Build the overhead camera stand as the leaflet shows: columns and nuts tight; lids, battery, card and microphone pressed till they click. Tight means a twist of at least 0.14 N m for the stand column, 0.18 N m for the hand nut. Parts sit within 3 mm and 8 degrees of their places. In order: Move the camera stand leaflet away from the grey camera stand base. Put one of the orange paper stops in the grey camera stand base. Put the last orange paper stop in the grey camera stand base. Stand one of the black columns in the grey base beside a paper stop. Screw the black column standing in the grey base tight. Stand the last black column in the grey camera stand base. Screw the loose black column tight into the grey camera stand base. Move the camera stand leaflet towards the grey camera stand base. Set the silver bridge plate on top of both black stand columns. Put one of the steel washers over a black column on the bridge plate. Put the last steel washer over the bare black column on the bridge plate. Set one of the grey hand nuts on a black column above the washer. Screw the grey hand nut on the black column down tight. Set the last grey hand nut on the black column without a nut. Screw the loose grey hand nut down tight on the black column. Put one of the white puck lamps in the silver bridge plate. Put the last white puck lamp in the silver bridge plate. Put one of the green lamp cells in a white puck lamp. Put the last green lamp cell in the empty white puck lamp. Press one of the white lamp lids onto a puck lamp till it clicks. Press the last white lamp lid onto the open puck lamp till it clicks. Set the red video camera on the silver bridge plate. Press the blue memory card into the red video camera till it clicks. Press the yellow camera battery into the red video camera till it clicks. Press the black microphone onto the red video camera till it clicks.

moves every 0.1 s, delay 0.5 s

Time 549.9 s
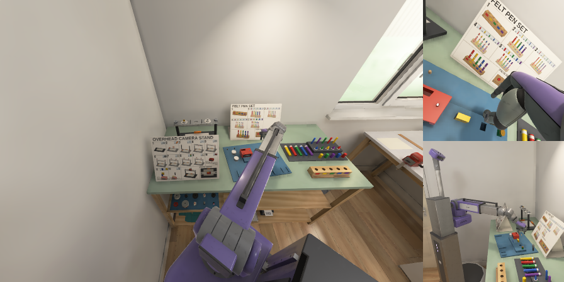C544 R595681440498600499501501600014t515525622i515570623m507537587r491532578l481532570e585629392 E451544

R501511500
R499503499500500499500
R499499499
hold
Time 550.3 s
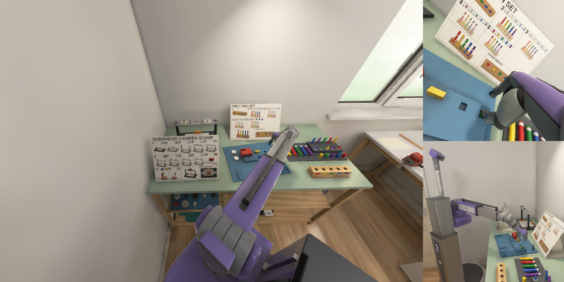C544 R615687438499600500501500600014t515525622i515570623m507537587r491532578l481532570e603634392 E451544

hold
hold
R498499500
R497499500
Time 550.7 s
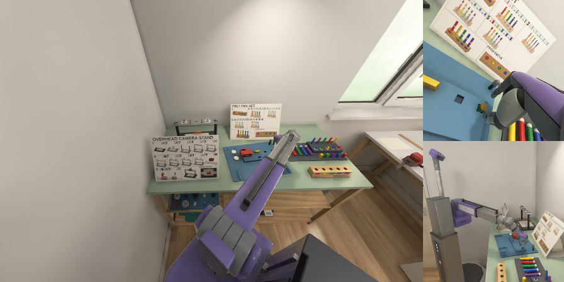C544 R618692438500600500502500600014t515525622i515570623m507537587r491532578l481532570e605639391 E451544

R497499500
R498499500
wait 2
R499507499
R499515499
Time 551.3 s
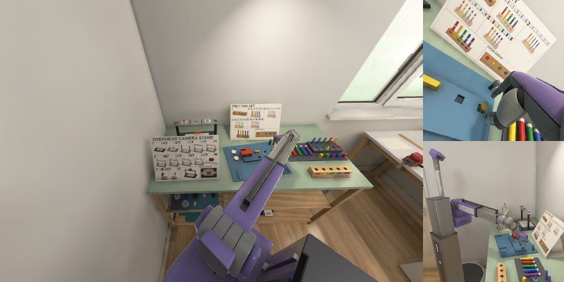C544 R618692438500600500502500600014t515525622i515570623m507537587r491532578l481532570e605639391 E451544

R499517499
R499513499
R499507500
hold
hold
